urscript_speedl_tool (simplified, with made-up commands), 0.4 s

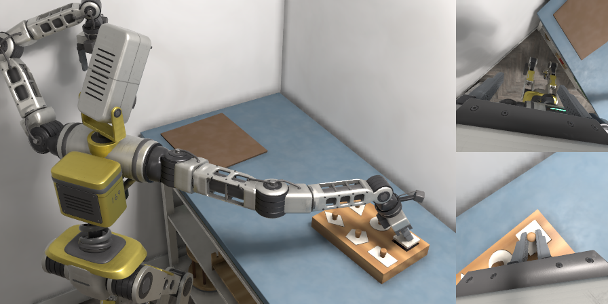R 495 1138 1195, 52 85 8, 14 0 -99, 17. L -421 837 1648, 0 100 0, 92 0 -39, 110. Base. Camera 1214, -1 58 82, 100 1 0

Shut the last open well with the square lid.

right: speedl(in_tool([-0.009, 0.002, 0.012, 0.00, 0.00, 0.00]), a=5)
right: rq_move(230)
left: speedl(in_tool([0.000, 0.000, 0.000, 0.00, 0.00, 0.00]), a=5)
left: rq_move(0)
set_base([0.000, 0.000, 0.000])
